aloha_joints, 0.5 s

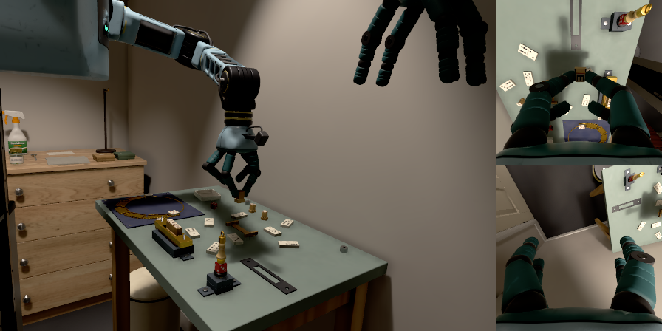R joints 102 70 -89 99 -84 102 120, 462 -359 381, 0 0 -100, 0 100 0, 112, tips 19 -66 131, 19 66 131, -19 66 131, -19 -66 131. L joints 81 19 -106 103 -103 70 -76, 377 -7 150, -1 -7 -100, -96 -28 3, 8, tips 18 13 132, 19 -10 133, -19 -20 109, -19 20 109. Torso joints 822. Base. Camera 148 -677 343, 35 92 -20, 94 -34 6
[1.412, 0.328, -1.845, 1.796, -1.790, 1.219, -1.333, 0.07, 0.018, 0.013, 0.132, 0.019, -0.010, 0.133, -0.019, -0.020, 0.109, -0.019, 0.020, 0.109, 1.785, 1.218, -1.546, 1.734, -1.459, 1.780, 2.100, 1.00, 0.019, -0.066, 0.131, 0.019, 0.066, 0.131, -0.019, 0.066, 0.131, -0.019, -0.066, 0.131, 0.822, 0.000, 0.000, 0.000]

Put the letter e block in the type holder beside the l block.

[1.308, 0.738, -2.060, 2.240, -2.130, 1.059, -1.217, 0.00, 0.018, 0.003, 0.128, 0.019, 0.005, 0.126, -0.019, -0.020, 0.110, -0.019, 0.020, 0.110, 1.785, 1.218, -1.547, 1.732, -1.460, 1.780, 2.098, 1.00, 0.019, -0.066, 0.131, 0.019, 0.066, 0.131, -0.019, 0.066, 0.131, -0.019, -0.066, 0.131, 0.822, 0.000, 0.000, 0.000]
